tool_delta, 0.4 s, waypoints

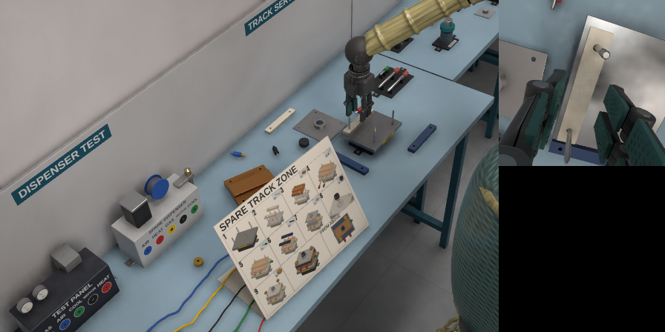R 207 1338 1551, 0 100 0, 76 0 -65, 40. Base. Camera 1440, -8 70 71, 99 11 0

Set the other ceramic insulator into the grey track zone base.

R481444474501500500524 B500500500
